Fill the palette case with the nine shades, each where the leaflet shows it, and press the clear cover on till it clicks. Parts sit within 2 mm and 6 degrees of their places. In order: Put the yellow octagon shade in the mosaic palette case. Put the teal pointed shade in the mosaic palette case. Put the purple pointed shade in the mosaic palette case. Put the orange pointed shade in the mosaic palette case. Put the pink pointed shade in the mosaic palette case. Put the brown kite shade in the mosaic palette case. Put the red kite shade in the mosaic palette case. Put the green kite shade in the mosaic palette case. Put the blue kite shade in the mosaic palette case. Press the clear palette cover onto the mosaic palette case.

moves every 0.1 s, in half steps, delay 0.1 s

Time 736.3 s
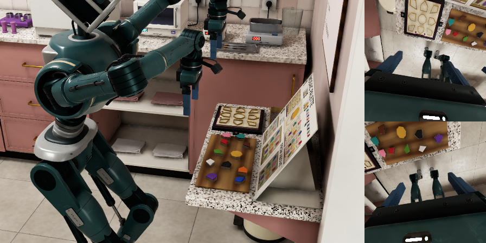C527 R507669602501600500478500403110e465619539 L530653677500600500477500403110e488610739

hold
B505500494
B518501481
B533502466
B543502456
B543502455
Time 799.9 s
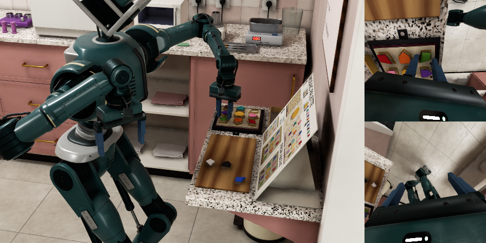C527 R459669536500600500417500444110e397647508 L539714671500600500412500547033e519646743

L505478430500502500500
L505488399e566474409
L507496378500504500500e570478387
L509498367e563486370
L507500363498502501500e549492370
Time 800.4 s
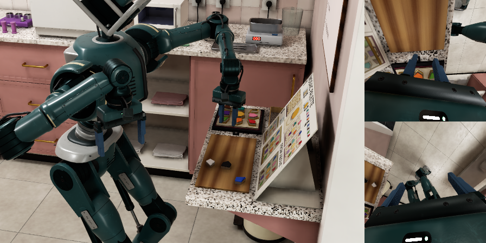C527 R459669536500600500417500444110e397647508 L540710646499600501413499549039e533641723

L508500365498502499500e535498372
L507500367498504499500e522504369
L508500365e510504371
L507500367500504500500
L509504367
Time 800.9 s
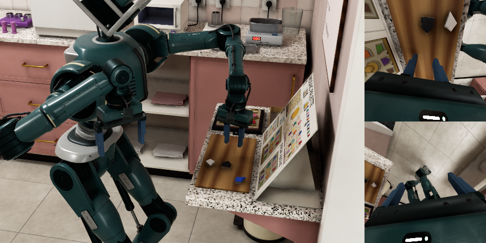C527 R459669536500600500417500444110e397647508 L542710608499600500414499551039e542640686

L509508369498502499500
L506512382498502499500
L507516398e458522395
L506514432499502498500e465514427
L506510463
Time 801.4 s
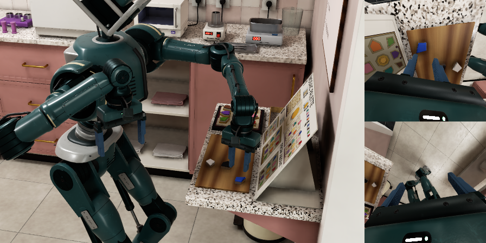C527 R459669536500600500417500444110e397646508 L543713576499600501415499553039e534646652

L506506486
L503502497
hold
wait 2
L500506500498502501500
L502514499498504501500
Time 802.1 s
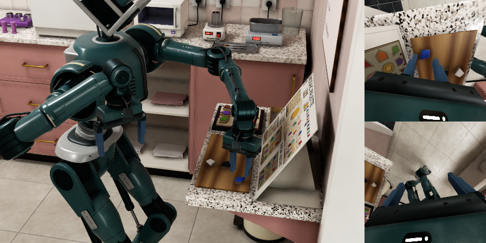C527 R459669536500600500417500444110e397647508 L544714573500600500415500553039e531648646

L502522501499504498500
L501526502
L501522502500502500500
L500516500500502500479
L500508500
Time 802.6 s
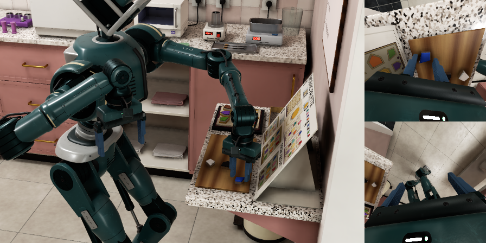C527 R459669536500600500417500444110e397647508 L544720573500600499417500556039e531651647

hold
hold
hold
hold
L500492500501500502490
L500482500
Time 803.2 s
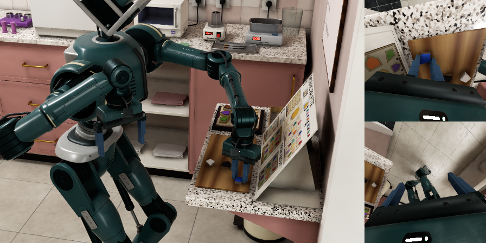C527 R459669536500600500417500444110e397647508 L544721573500600499417500556025e531652647

L500470500
L501462504502496499500
L504460522502482499500e511468524
L510466543500466500500
L519478576500440500500
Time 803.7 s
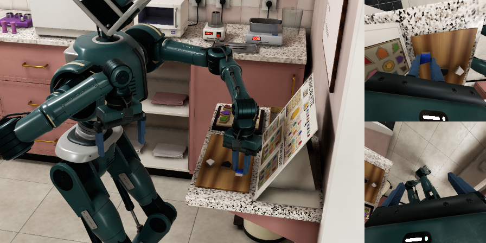C527 R459669536500600500417500444110e397647508 L544712575500600500414500551025e532646649

L522492602500418500500e538476599
L525498620498406501500e535478617
L528500629499398502500e525480626
L528500631501396502500e513484621
L529500633502394501500e502486620
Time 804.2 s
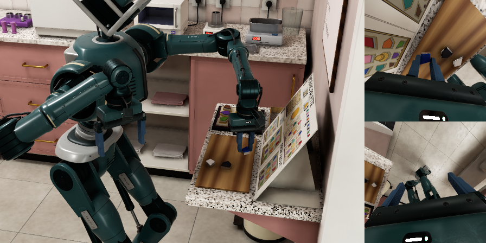C527 R459669536500600500417500444110e397647508 L551709603500600499403500477025e541640677

L528502631500396500500e492488619
L531502633500394500500e483492617
L531502633501394502500e473498613
L528500631500396500500e466500607
L528500631502396499500e458506603
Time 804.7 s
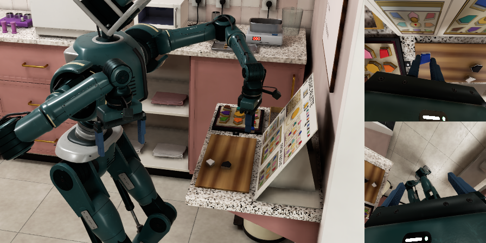C527 R459669536500600500417500444110e397647508 L559709640500600499468499405025e538637710

L528500629502398501500e454510594
L528502631500396500500e448508587
L529500625500400500500
L524504609502412499500
L519512592502424499500
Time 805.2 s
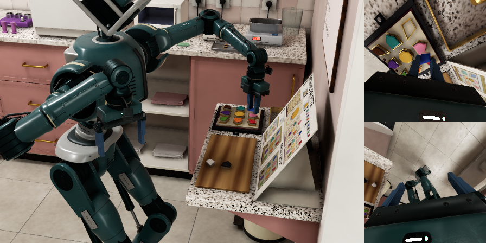C527 R459669536500600500417500444110e397647508 L568709676500600499562500422025e525640736

L512518559502452499500
L507522533502474499500
L503520512500490500500
L502514501500498500500
hold
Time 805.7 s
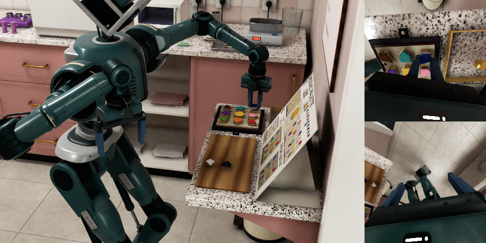C527 R459669536500600500417500444110e397647508 L571714690500600500589500454025e519643743

L500502500
hold
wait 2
L499500498
L499504498
L499508498
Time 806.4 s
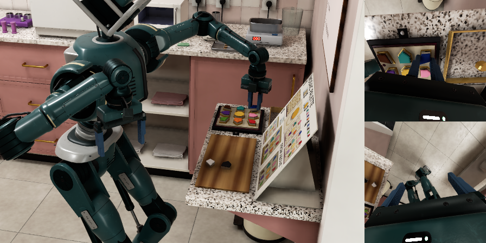C527 R459669536500600500417500444110e397647508 L571715690500600500589500453025e519643743

L499510498
L500508500
L500508500
L500506500500500500510
L500504500500500500508
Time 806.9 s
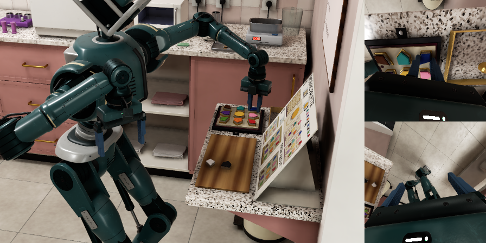C527 R459669536500600500417500444110e397647508 L571717690500600500588501453025e520644742

hold
hold
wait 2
L502494499
L502486499498502499500
L506474498498508499500
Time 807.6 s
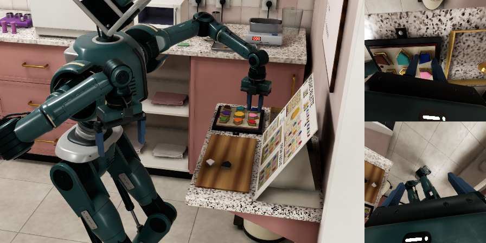C527 R459669536500600500417500444110e397647508 L571717690500600500588500453033e520644742

L517466493500518500509
L548462480502548499500e532480464
L579464470500580500500e551474438
L597472462501596502500
L603482461502598499500
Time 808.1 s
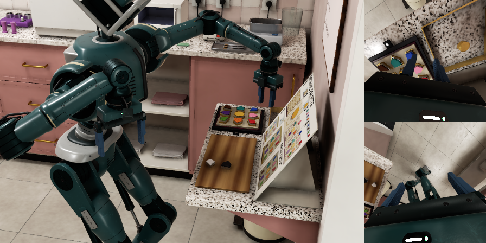C527 R459669536500600500417500444110e397647508 L584708685500600499559500419042e525640735

L597492460500584500500
L582498467500562500500
L550502480499536498500
L523502492
hold
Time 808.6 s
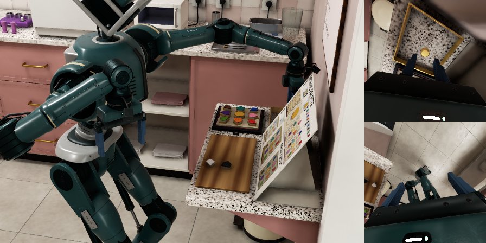C527 R459669536500600500417500444110e397647508 L605706677499600499503499400042e538642712

hold
hold
L503508503502500499500
L505518503
L507530502
L506538500
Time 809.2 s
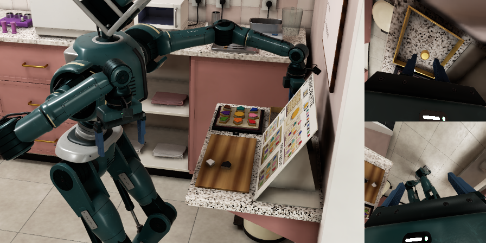C527 R459669536500600500417500444110e397647508 L606708677500600500503500400042e539643711

L502540501
L500536500502500499460e502510493
L500522500502500499460
L500508500500500500460
hold
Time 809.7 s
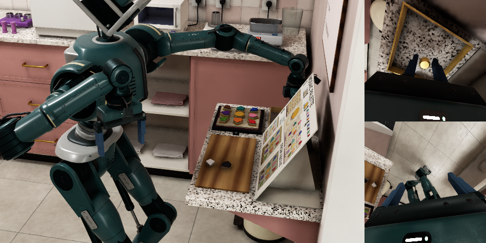C527 R459669536500600500417500444110e397647508 L606717677500600501504501400031e540647708

hold
hold
hold
L500494500
L500486500498500501500
L500470500
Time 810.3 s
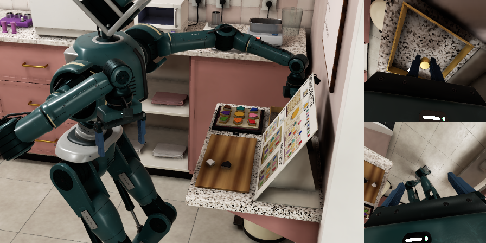C527 R459669536500600500417500444110e397647508 L606717677500600501504501400025e540647709

L498458499
L491452498
L478456502
L445468505
L413480508e459476584
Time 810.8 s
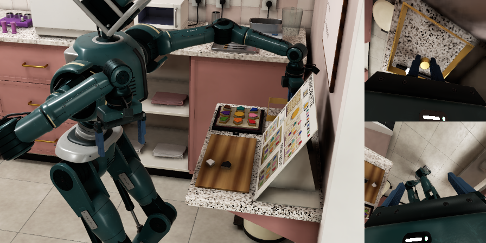C527 R459669536500600500417500444110e397647508 L603706677500600500504500400025e538642713

L389490510e451482591
L372498511e442494591
L366500510e440504583
L370500509e441512572
L396504508e454516552
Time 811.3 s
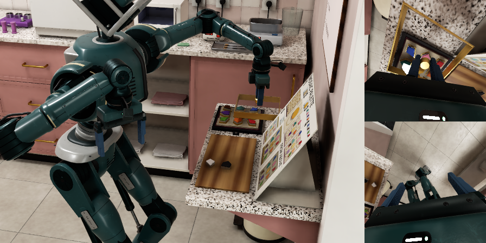C527 R459669536500600500417500444110e397647508 L570704680501600500503500400025e524639737

L427510506e468512534
L461518503
L485522500
L498520501
L500514500
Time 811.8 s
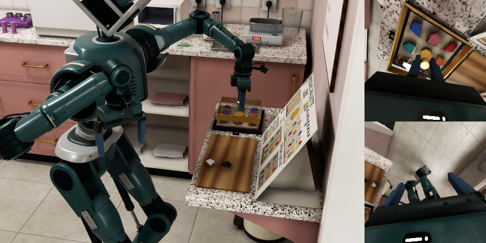C527 R459669536500600500417500444110e397647508 L556708681500600500504500400025e517642745

L500508500
hold
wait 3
L499500498
L499504498
L499506498
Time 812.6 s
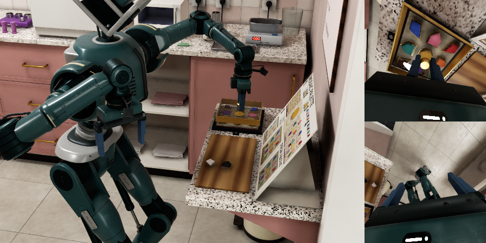C527 R459669536500600500417500444110e397647508 L556710681500600500504500400025e517643745

L499506498
L500508500
L500508500502500499500
L500508500
L500508500
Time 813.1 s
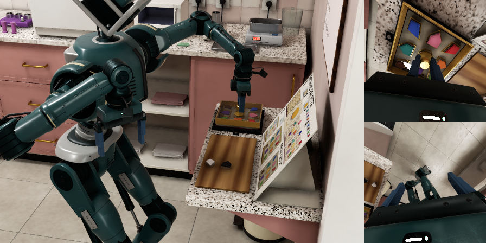C527 R459669536500600500417500444110e397647508 L556712681500600501504501400025e518643744

L500506500
hold
hold
L500504500
L500510500
L500516500
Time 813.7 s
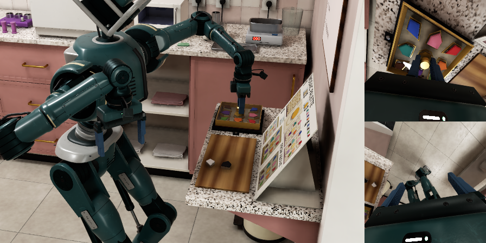C527 R459669536500600500417500444110e397647508 L556714681500600501504501400025e518644744

L500522500
L500526500
L500528500
L500528500
hold
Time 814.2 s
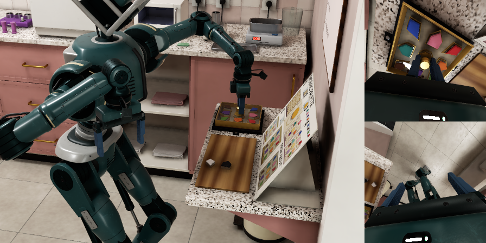C527 R459669536500600500417500444110e397647508 L556714681501600501503501400025e518644744

L500522500
L500514500
L500506500
L500500500
L502498499
hold
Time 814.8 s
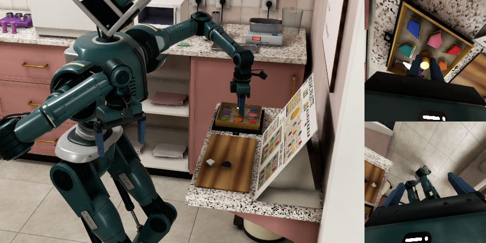C527 R459669536500600500417500444110e397647508 L556714681500600501503501400025e518644744

hold
L500500500500500500521
hold
hold
hold
hold
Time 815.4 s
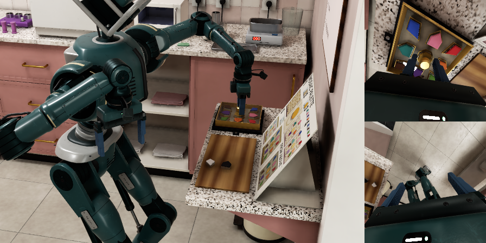C527 R459669536500600500417500444110e397647508 L556714681500600500503500400045e518644744

hold
L500498500
L500492500
L499484498
L499462498
L498440501e493482504
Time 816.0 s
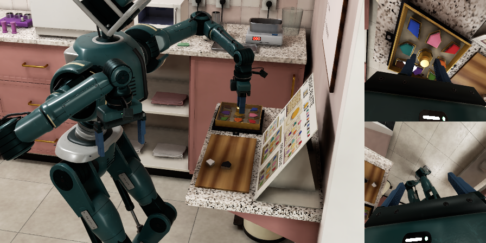C527 R459669536500600500417500444110e397647508 L556711681500600501503501400046e518644744

L484428502
L468422503
L451420503
L438424503
L433436504
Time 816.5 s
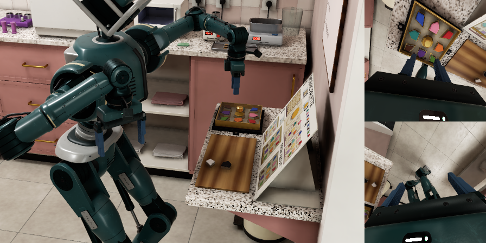C527 R459669536500600500417500444110e397647508 L548690682501600501503500400046e513640747

L437454505
L455476502
L473492501
L488500501
hold
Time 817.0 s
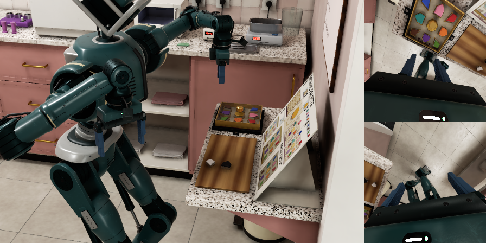C527 R459669536500600500417500444110e397647508 L535681683501600501503501400046e508641751

hold
L499500498
hold
L500500500
hold
hold
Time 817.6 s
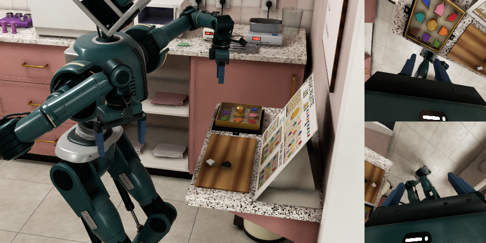C527 R459669536500600500417500444110e397647508 L535681682500600501503501400046e508641751

hold
hold
hold
hold
hold
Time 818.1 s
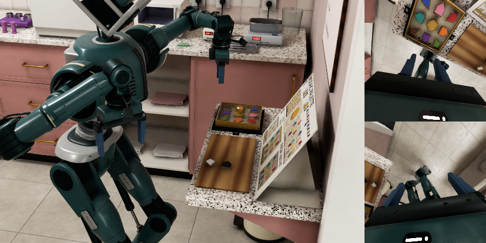C527 R459669536500600500417500444110e397647508 L535681682500600501503501400046e508641751

done
